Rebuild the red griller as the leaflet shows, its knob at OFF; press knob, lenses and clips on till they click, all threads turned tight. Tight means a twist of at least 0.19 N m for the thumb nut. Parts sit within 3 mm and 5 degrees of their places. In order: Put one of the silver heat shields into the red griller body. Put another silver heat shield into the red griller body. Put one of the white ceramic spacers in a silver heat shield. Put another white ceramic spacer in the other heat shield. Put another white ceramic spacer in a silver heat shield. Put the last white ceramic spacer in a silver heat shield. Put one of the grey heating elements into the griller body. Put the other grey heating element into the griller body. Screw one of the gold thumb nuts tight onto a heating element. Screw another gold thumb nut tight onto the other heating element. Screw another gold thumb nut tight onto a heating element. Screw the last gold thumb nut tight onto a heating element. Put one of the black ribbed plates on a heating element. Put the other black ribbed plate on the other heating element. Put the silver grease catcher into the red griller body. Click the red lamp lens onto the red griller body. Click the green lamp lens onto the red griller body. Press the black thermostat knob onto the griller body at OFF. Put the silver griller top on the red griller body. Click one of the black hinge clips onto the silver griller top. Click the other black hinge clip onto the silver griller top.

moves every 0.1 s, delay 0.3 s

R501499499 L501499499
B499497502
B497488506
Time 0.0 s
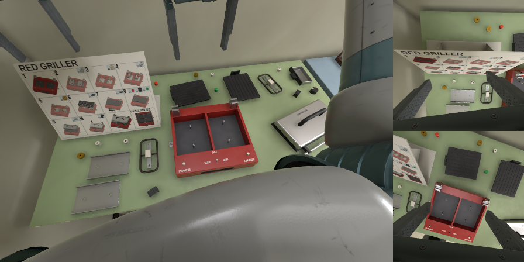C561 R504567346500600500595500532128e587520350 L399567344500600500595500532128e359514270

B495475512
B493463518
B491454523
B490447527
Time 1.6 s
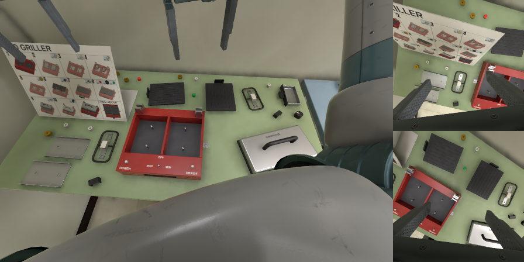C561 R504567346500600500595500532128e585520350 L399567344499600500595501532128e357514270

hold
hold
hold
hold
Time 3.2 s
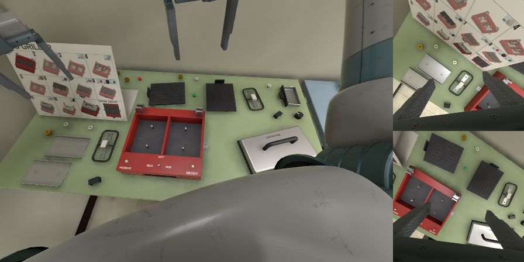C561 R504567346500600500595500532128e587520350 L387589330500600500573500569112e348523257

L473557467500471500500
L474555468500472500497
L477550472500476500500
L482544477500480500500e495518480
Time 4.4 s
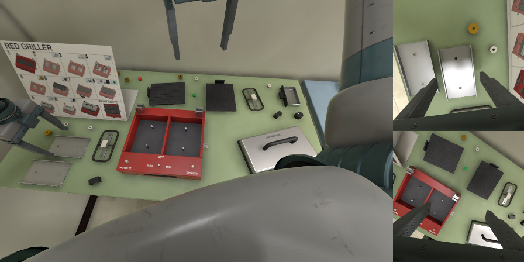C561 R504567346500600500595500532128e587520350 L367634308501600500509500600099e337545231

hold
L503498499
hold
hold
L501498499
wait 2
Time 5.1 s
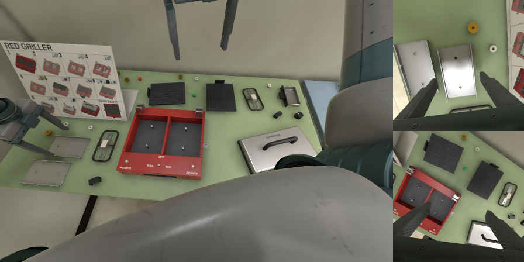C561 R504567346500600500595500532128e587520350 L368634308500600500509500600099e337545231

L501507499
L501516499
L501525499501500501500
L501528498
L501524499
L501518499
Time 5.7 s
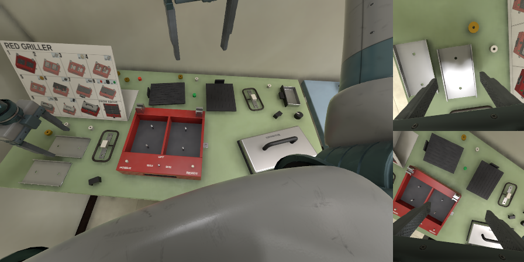C561 R504567346500600500595500532128e587520350 L368636308500600500509500600099e337546231

L501509499
L501503499
hold
L501499499500500500481
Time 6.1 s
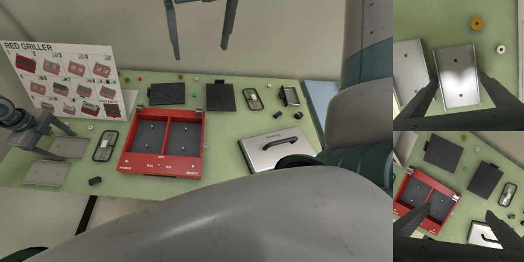C561 R504567346500600500595500532128e587520350 L368646307500600500509500600099e338550232

hold
hold
hold
hold
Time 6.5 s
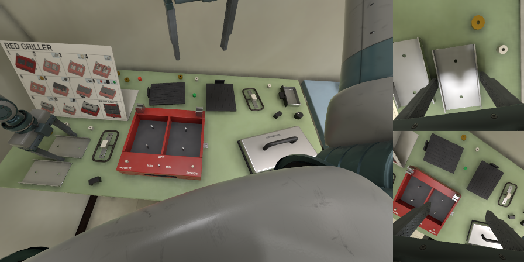C561 R504567346500600500595500532128e587520350 L368647307500600500509500600094e338550232

hold
L501487500
Re499502501 L503474500500501500500e500488501
L513459501500506500500
L526452502500513500500
L543458504499522501500
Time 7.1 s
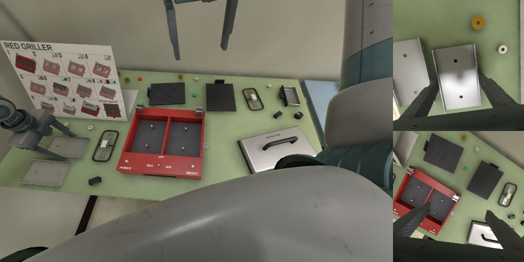C561 R504567346500600500595500532128e587520350 L368645307500600500509500600089e338550232

L557469506499529501500
L567481507499534500500e512488545
L570486508500536499500e516488550
L571488507500537499500
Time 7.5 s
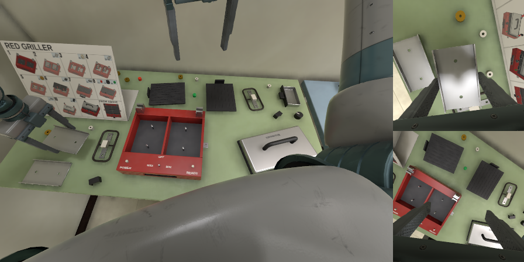C561 R504567346500600500595500532128e587520351 L378630309499600501528500596089e338544234

L571488507500537500500
L572489507500537500500
L571489507499536500500e534491561
L571489507499536499500e536490558
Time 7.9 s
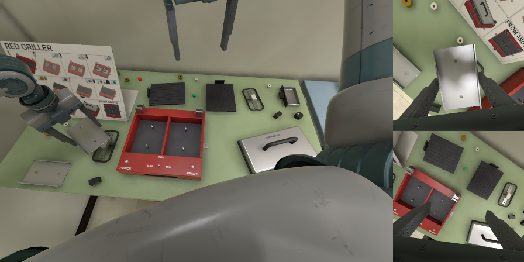C561 R504568346500600500595500532128e587520350 L403625311499600500567500574089e343540250

L570489507500536499500e540491556
L567493507500534499500e542495553
L561498506500532499500e543498548
L549508504500525499500e536506538
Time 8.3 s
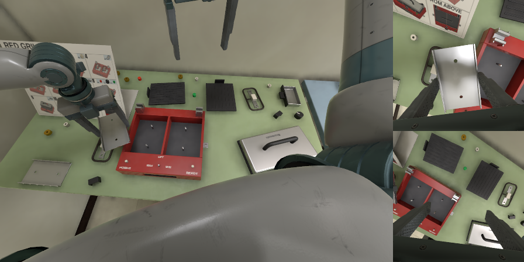C561 R504567346500600500595500532128e587520350 L428621314499600500593501536089e354536272

L535518503500519499500
L520526501
L509528500501505500500
L502525498
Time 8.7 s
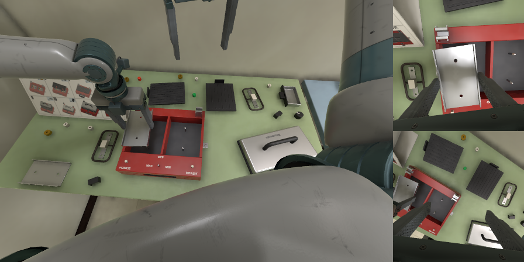C561 R504567346500600500595500532128e586520350 L449622317499600500600501499089e369534290

L500518498
L500510499
hold
hold
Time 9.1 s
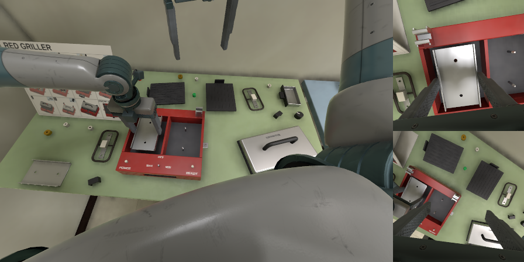C561 R504567346500600500595500532128e587520350 L453632317499600500600501492089e374541295

hold
hold
hold
L499499498
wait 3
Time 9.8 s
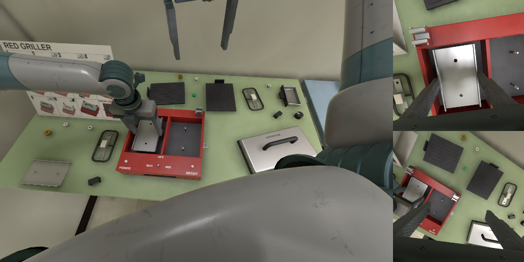C561 R504567346500600500595500532128e587520350 L453633317499600500600501492089e374544295

hold
L500500498
L500501498499500499500
L500502497
L500504497
L500506497
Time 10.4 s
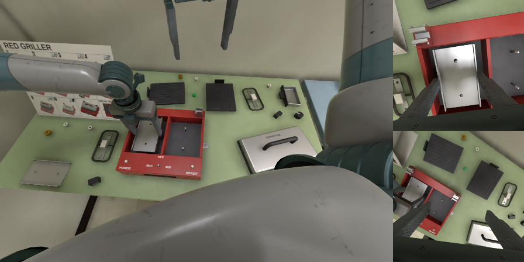C561 R504567346500600500595500532128e587520350 L452634317500600500600500492089e374544295

L500499499500500500500
L500499498
hold
hold
hold
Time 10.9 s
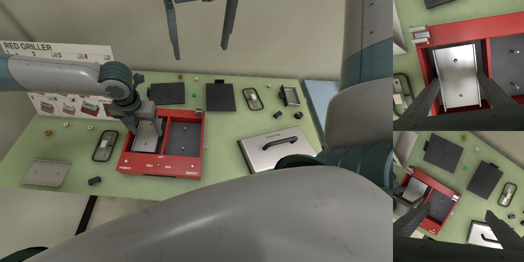C561 R504567346500600500595500532128e586520350 L452634317500600500600500492089e373544295

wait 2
L500499499
L500500498
L500502498
L500503498
L500504499499500500500
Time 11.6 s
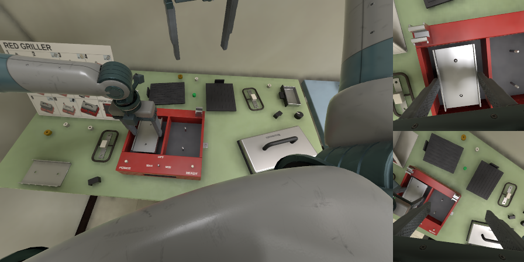C561 R504567346500600500595500532128e587520350 L452634316500600500600500492089e373544295

L500504499
L500504499
L500504498
L500504498
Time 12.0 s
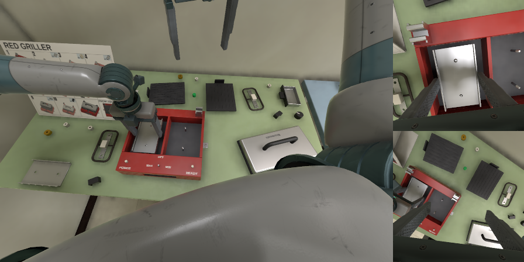C561 R504567346500600500595500532128e587520350 L452635316500600500600500492089e373545295

L500504499
L500504499
L500504499
L500504499
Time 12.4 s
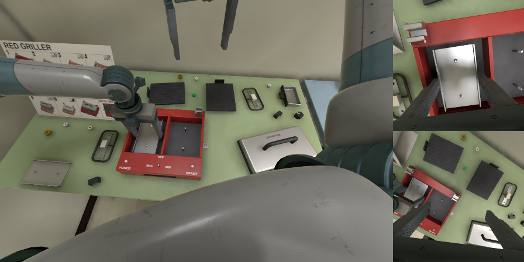C561 R504567346500600500595500532128e587520350 L452637316500600499600500492089e374547295

L500504499
L500504499
L500504498
L500503498
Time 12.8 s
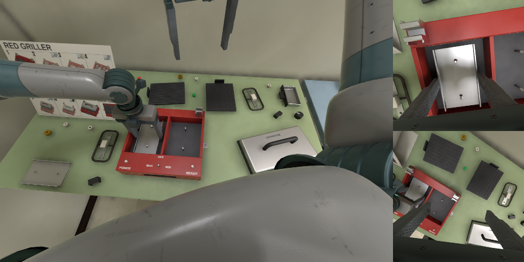C561 R504567346500600500595500532128e587520350 L452639316500600499600499492089e374548295

L500503499
hold
hold
hold
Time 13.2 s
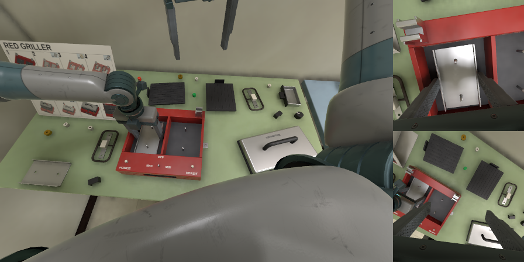C561 R504567346500600500595500532128e587520350 L452641316500600499600500492089e374549295

R500502505500501500495 L500500498500500500510
R499506512500503500483
R499518523500505500500
R498530532500507500488 L501497499
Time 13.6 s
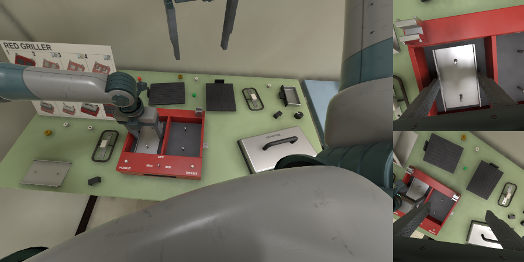C561 R504567346500600500595500532128e587520350 L452641316500600500600500492089e374550295

R498541538500508500500 L501487499
R498545540501508500488 L500474499
R498546540501508500500e498525505 L495456498500498500500
R498546540501508500488 L489445495500495500500e486463486
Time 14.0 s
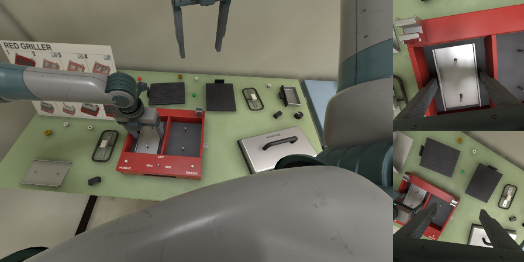C561 R504573354500600499596500526099e587524351 L452641316500600500600500492099e374550295

R498545540501508500500 L473451489500488500500e475464473
R497545540502508500488 L457466483500480500500
R497546540502508500500 L443485478499473500500
R496546540502508501488 L436498475499470500500
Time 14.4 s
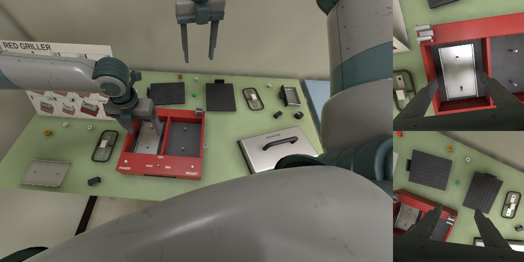C562 R503590368500600499599500516075e586533353 L451628315500600500600500495099e371541293

R497547540501508501500 L433506473499469500500
R498546540501508500489 L433509473500468501503
R498544539501508500500 L433509474500468501500e463509428
R498543537502508500493 L433509474500468501500e470508428
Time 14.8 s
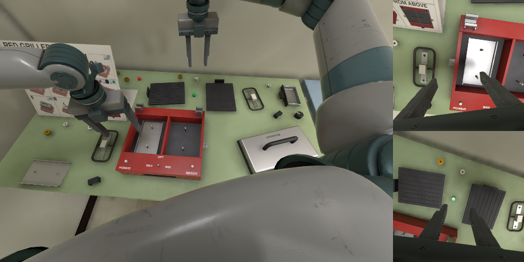C561 R502606383500600499600500506051e582542355 L433620309501600500597500524099e356535275

R499541533502507501500 L433508474500468501500
R499537527502505501500 L434508474500468501500
R499528518501504501500 L434508474499469501500
R500520510501502500500 L434508475499469501500
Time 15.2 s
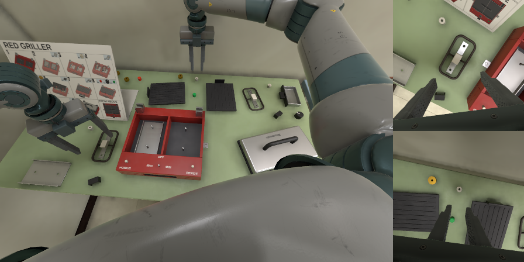C561 R502623398500600499600500496033e576551356 L408623300501600500580499561102e342539248

R500511504 L435508475500469501500
L437508476500470501500
L444510478500473501500e502505456
L453511481500477501500
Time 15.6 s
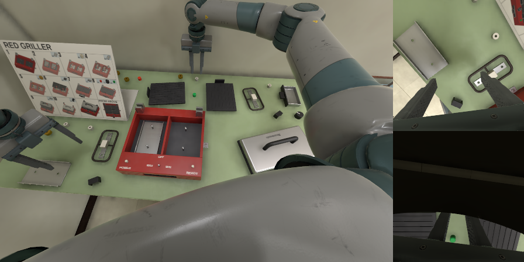C561 R502635406500600499600500490033e571558357 L384627291501600500550500587102e336544222

L468512487500484501500
L482511493500491501500
L493507497
hold
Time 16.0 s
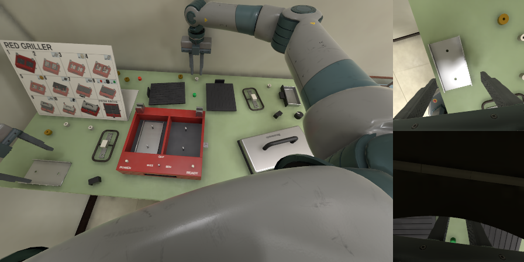C561 R502636406500600500600500491033e571559357 L363631283501600500516500599102e336547204

hold
hold
hold
hold
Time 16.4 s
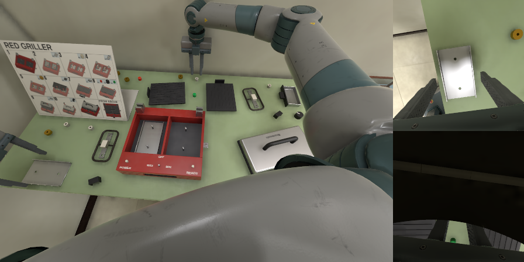C561 R502637406500600500600500491033e571559357 L358634281500600500508500600102e337548201

R502498499 L502498500
L503498500
hold
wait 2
L501507499
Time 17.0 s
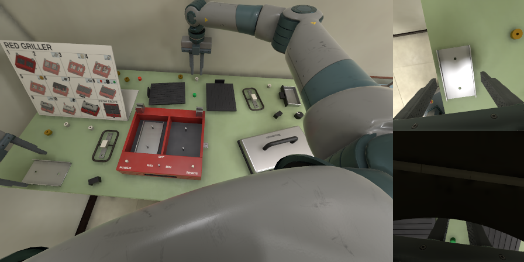C561 R502636406500600500600500491033e571558357 L358634281500600500509500600102e337548201

L501516498
L502524497500499500500
L502526497
L502523498
L501518498
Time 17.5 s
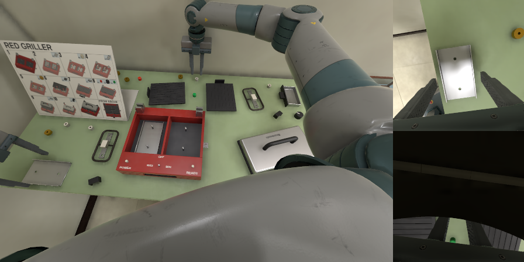C561 R502636406500600500600500491033e571558357 L358636281500600500509500600102e337548201

L501510499
hold
hold
L501498499500500500478
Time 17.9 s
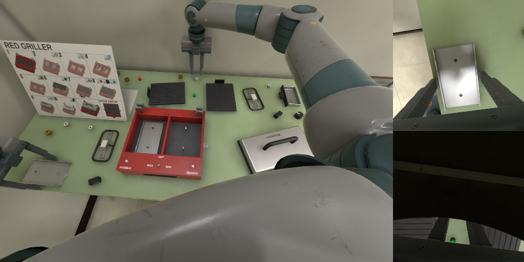C561 R502636406500600500600500491033e571558357 L358645281500600499508500600102e336550203

hold
hold
hold
hold
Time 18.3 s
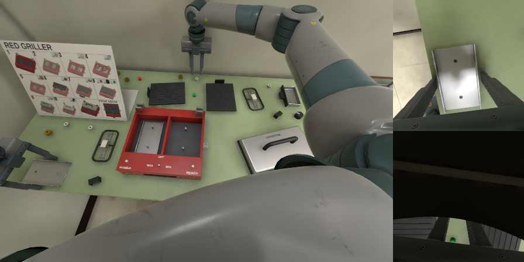C561 R502636406500600500600500491033e571558357 L358647281500600500508500600098e336550203

hold
L502487499
L502474500
L505456501501501500500
L511446502500503500500
L526449505500509500500
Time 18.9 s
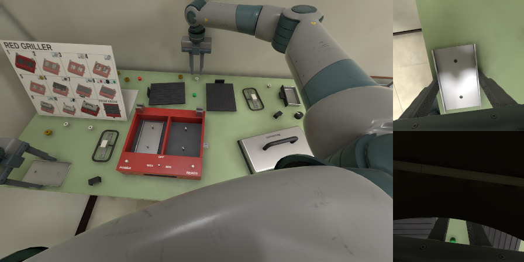C561 R502636406500600500600500491033e571558357 L358646280500600500508500600090e337550203

Re498501500 L541461509500514500500e498487525
L554477513500518500500
L561489515500521500500
L565496516499522500500
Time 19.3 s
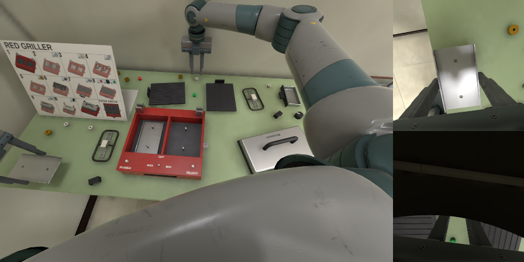C561 R502636406500600500600500491033e571558357 L362629282500600501512499599090e337547201

L566498516500522500500
L566498516500522500500e508491569
L566499515500523499500e514490572
L567499515500523499500e518490574
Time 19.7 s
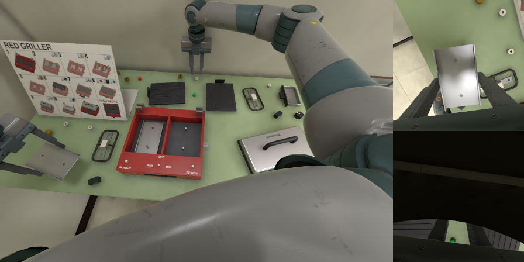C561 R502636406500600500600500491033e571558357 L382623287499600500536500593089e336543217

L566499515500522499500e523493574
L566499516500522499500e529495575
L566499516500522499500e535496574
L566499516500522499500
